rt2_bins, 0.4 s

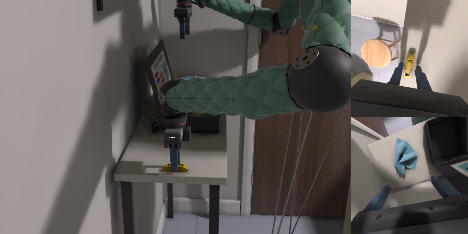R 644 -449 255, 0 0 -100, 0 100 0, 110. L 516 377 24, 0 0 -100, 8 -100 0, 32. Base. Camera 274 1470 593, 20 -91 -35, -98 -21 -2

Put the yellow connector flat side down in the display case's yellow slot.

0 128 128 128 128 128 128 0 128 127 129 128 128 128 255 128 128 128
